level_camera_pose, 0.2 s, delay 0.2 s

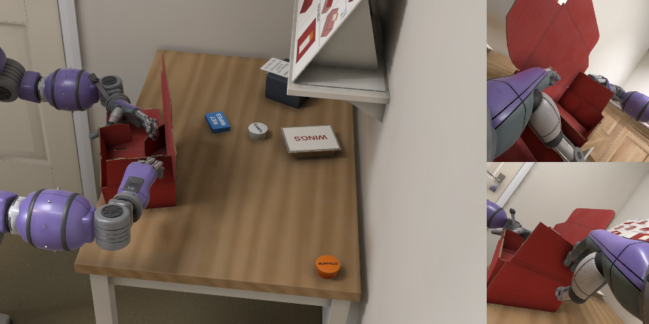R -170 1008 1164, 17 73 66, 16 -68 71, 40, tips 15 20 124, 21 76 125, 4 73 126, -13 74 122. L -260 1045 1379, -20 21 -96, -91 31 26, 96, tips 16 36 107, 21 -130 107, 4 -131 108, -9 -131 104. Base. Camera 1892, 3 63 78, 100 -4 0
R457752541517573566516432571040t500500500i500500500m500500500r500500500 L435761595480521404409531526096t500500500i500500500m500500500r500500500 B500500500

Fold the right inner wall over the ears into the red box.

R459751539517573566517432571039i501498500 L435764594479518404407525525096t499500499i500500501m500500499r489503502
